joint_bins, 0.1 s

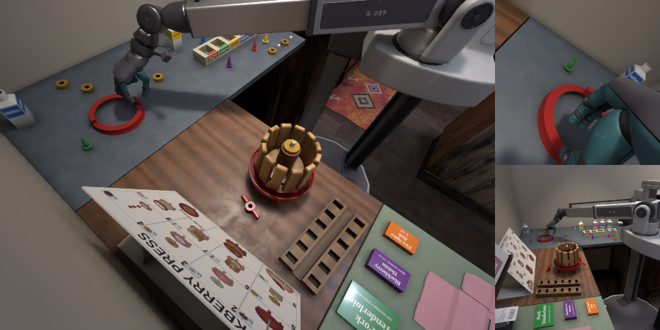R joints 72 79 281 28 -52 -48, 380 -763 77, 1 1 -100, 81 -58 0, 28, tips 15 26 122, 24 69 123, 7 69 123, -8 31 78, -18 32 70. Torso joints 717. Base. Camera 837 -293 641, -53 -9 -85, -33 94 10

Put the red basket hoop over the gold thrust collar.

130 127 136 131 126 120 77 128 128 128 128 128 128 128 128 128 128 128 128 128 128 128 128 128 128 128
